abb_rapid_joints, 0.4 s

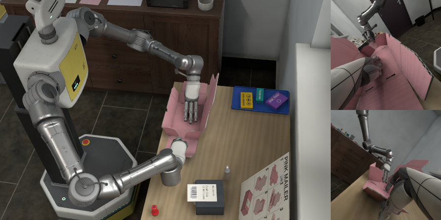R joints 43 56 -56 96 134 -43 -77, 575 -136 779, 2 51 -86, 6 86 51, 19, tips 15 24 122, 18 72 124, 6 47 80, -11 44 72. L joints 27 37 -30 100 78 -70 -49, 577 159 713, 3 -13 -99, -8 99 -13, 37, tips 31 -107 96, 29 -154 105, 4 -167 109, -19 -155 106. Torso joints 666. Base. Camera 806 -1146 2259, -17 63 -76, 98 19 -6
T_ROB_R: MoveAbsJ [43.2,56.3,-55.5,95.7,134.1,-43.5,-77.1], vmax, fine, tool0;
T_ROB_R: g_MoveTo 19.2;
T_ROB_R: Set_thumb [15.3,23.7,121.9];
T_ROB_R: Set_index [17.7,71.6,123.7];
T_ROB_R: Set_middle [6.5,46.6,79.7];
T_ROB_R: Set_ring [-10.6,43.6,71.7];
T_ROB_L: MoveAbsJ [26.6,37.3,-30.2,100.2,78.2,-70.3,-49.0], vmax, fine, tool0;
T_ROB_L: g_MoveTo 37.4;
T_ROB_L: Set_thumb [31.2,-106.8,96.3];
T_ROB_L: Set_index [28.9,-154.0,105.0];
T_ROB_L: Set_middle [4.4,-166.9,108.6];
T_ROB_L: Set_ring [-19.1,-155.4,106.0];
Set_torso [665.7];
Set_base [0.0,0.0,0.0];

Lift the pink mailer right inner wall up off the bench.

T_ROB_R: MoveAbsJ [43.3,56.2,-55.5,95.5,134.1,-43.6,-77.1], vmax, fine, tool0;
T_ROB_R: g_MoveTo 16.0;
T_ROB_R: Set_thumb [15.4,23.2,121.9];
T_ROB_R: Set_index [18.4,63.6,123.8];
T_ROB_R: Set_middle [6.4,46.8,80.0];
T_ROB_R: Set_ring [-10.5,43.6,71.8];
T_ROB_L: MoveAbsJ [27.3,37.2,-32.3,99.8,75.0,-71.2,-47.1], vmax, fine, tool0;
T_ROB_L: g_MoveTo 44.8;
T_ROB_L: Set_thumb [27.2,-92.5,112.9];
T_ROB_L: Set_index [28.9,-152.8,106.0];
T_ROB_L: Set_middle [4.4,-153.8,121.6];
T_ROB_L: Set_ring [-18.2,-154.6,106.9];
